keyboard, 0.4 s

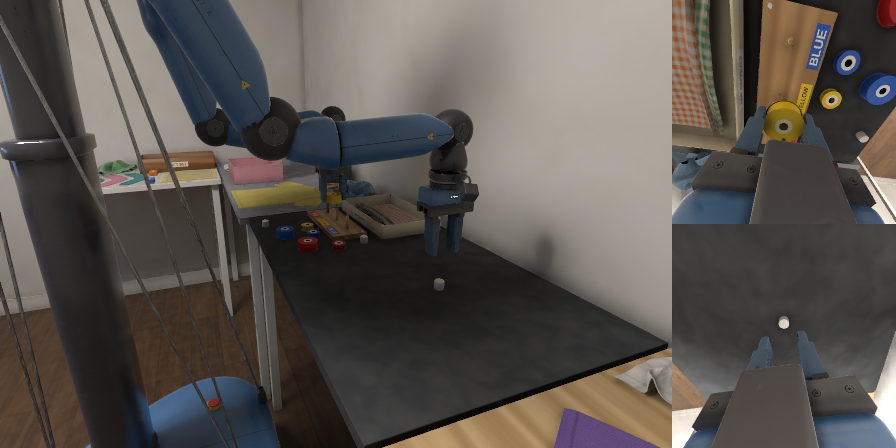R 206 288 703, 0 100 0, 94 0 33, 38. L -12 292 1119, 0 100 0, -94 0 -33, 50. Base. Camera 1151, 0 32 95, 100 1 0

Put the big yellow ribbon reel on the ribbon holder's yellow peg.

L> d10 s3 x6
